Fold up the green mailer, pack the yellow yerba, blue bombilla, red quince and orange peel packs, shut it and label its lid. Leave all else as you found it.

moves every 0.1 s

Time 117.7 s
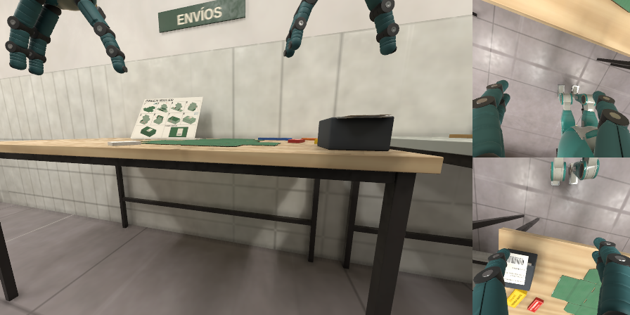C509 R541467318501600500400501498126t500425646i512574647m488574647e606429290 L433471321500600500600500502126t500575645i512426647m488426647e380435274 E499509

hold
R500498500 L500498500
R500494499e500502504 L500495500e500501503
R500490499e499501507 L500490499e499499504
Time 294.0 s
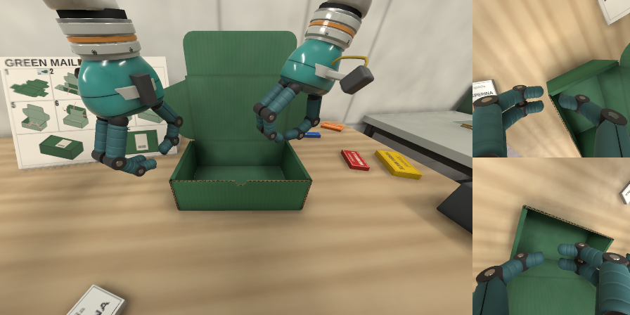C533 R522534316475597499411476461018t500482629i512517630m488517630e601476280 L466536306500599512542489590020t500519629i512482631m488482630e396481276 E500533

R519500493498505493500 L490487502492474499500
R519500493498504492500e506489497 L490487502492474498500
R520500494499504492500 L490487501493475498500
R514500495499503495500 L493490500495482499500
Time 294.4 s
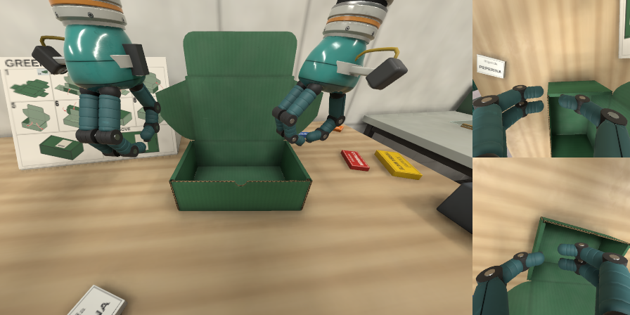C533 R531533313485599499407486467018t500482629i512517630m488517630e604472278 L462530307500600501505499600020t500519629i512482631m488482630e395479276 E500533

R506501498499501498500 L497496500497492500500
hold
R500501500
L500501500500500500500
L500501500
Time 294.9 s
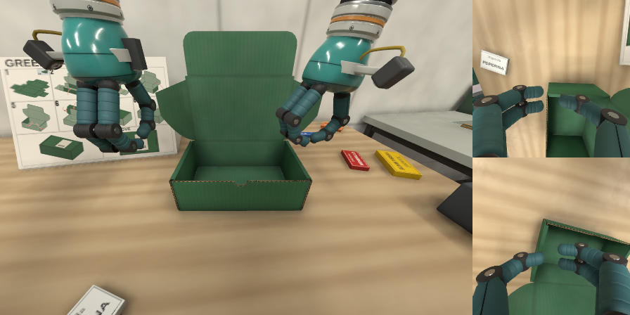C533 R532533313486599498406486467018t500482629i512517630m488517630e605472278 L462529307500600499501501600020t500519629i512482631m488482630e395478276 E500533

Lt500501501m500499501
Lt500508508i500493507m500492507
Lt500525517i500475516m500474516
Lt500542516i500461516m500461516
Lt500545508i500457509m500457509
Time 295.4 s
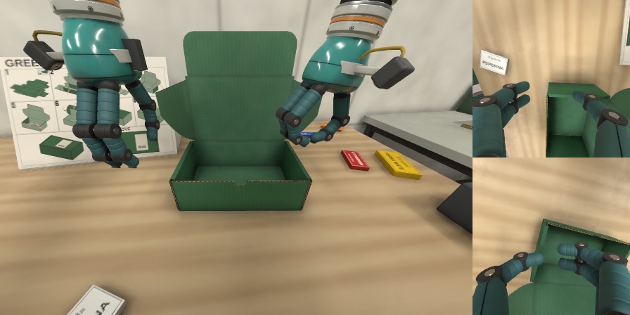C533 R532533313486599498406486467018t500482629i512517630m488517630e605472278 L462530307500600499501501600083t500551648i512451648m488451648e394478276 E500533

Lt500531500
Lt500516498i500482498m500482498
Lt500506498
hold
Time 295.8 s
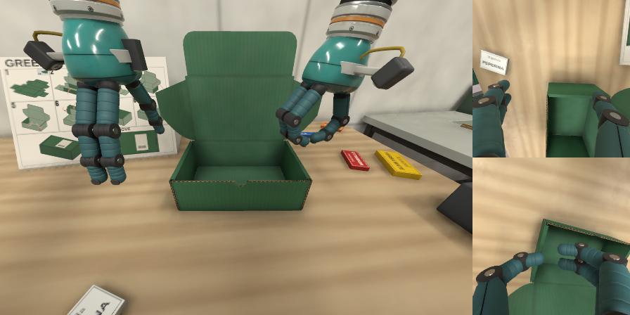C533 R532533313486599498406486467018t500482629i512517630m488517630e605472278 L462530307500600499501501600126t500574646i512427647m488427647e394478276 E500533

Rt500500501i500501501m500501501
Rt500492508i500508508m500508508
Rt500476516i500526516m500526516
Rt500458516i500540516m500540516
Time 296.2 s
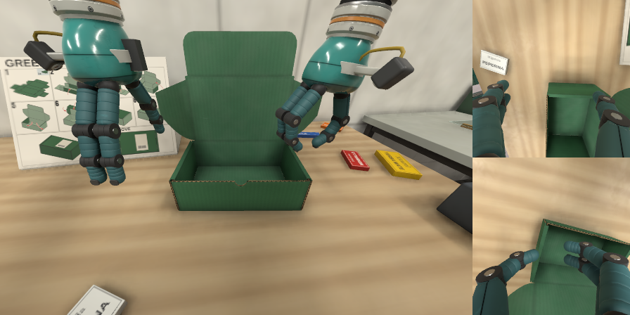C533 R532533313486599498406486467049t500467642i512533643m488533643e605472278 L462530307500600499501501600126t500575645i512426647m488426647e394478276 E500533

Rt500456508i500543508m500543508
Rt500467500i500529501m500529501
Rt500482497i500518498m500518498
Ri500509498m500509498
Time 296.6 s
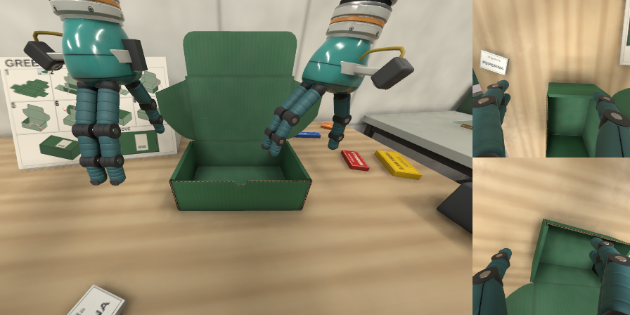C533 R532533313486599498406486467124t500428646i512569647m488569648e605472278 L462530307500600499501501600126t500575645i512426647m488426647e394478276 E500533

Ri500505499
Rt500499500
R500500499
R498500493
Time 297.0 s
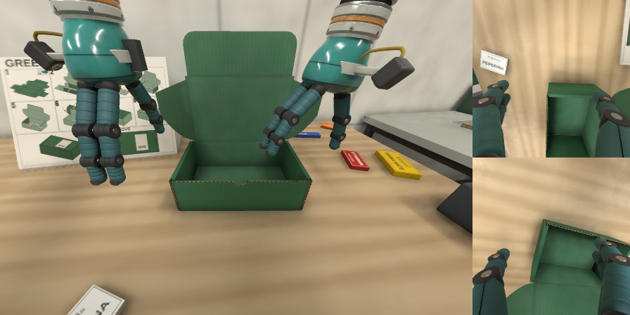C533 R532533313486599498406486467126t500425645i512574646m488574646e605472278 L462530307500600499501501600126t500575645i512426647m488426647e394479276 E500533

R497500488
R498500491
hold
hold
hold
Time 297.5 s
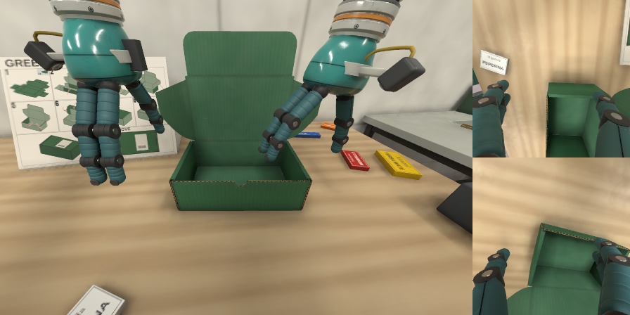C533 R531533309486599498406486467126t500425645i512574646m488574646e605472277 L462530307500600499501501600126t500575645i512426647m488426647e394479276 E500533

hold
hold
R499499499
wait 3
B500499501
B499496506
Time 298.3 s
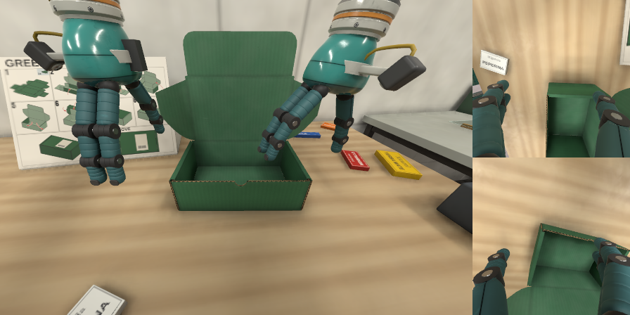C533 R531533309486599498406486467126t500425645i512574646m488574646e605472277 L462530307500600499501501600126t500575645i512426647m488426647e395479276 E500533

B498491512
R501500500 B497486519
B496481525
B495477531
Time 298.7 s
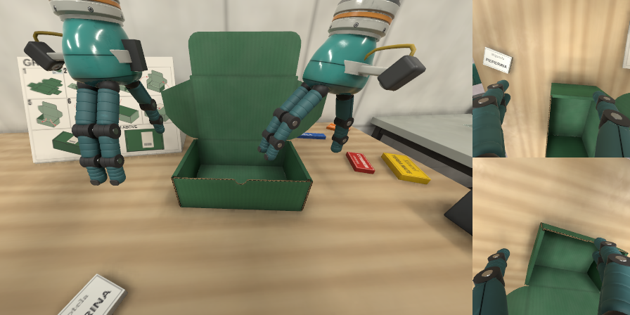C533 R531533309486599498406486467126t500425645i512574646m488574646e605472277 L462530307500600499501501600126t500575645i512426647m488426647e395479276 E500533

B495474535
B495471539
B494468543
B493465547
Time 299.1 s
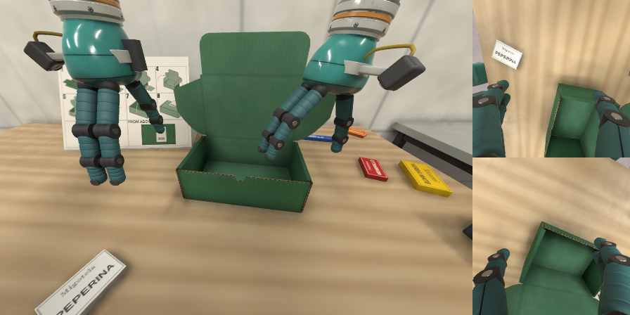C533 R531533309486599498406486467126t500425645i512574646m488574646e605472277 L462530307500600499501501600126t500575645i512426647m488426647e395479276 E500533

B493463549
B494463550
B494463550
B493463550
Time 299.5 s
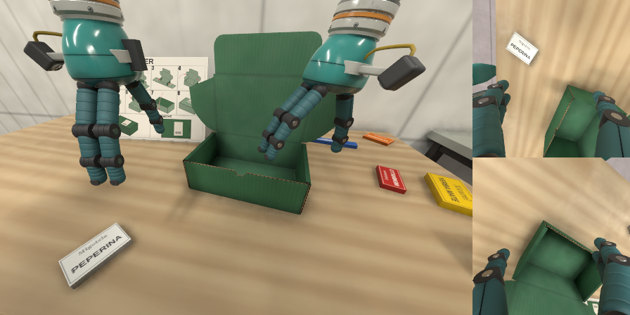C533 R531533309486599498406486467126t500425645i512574646m488574646e605472277 L462530307500600499501501600126t500575645i512426647m488426647e394479276 E500533

B493464549
B494465547
B494467544
B494471540
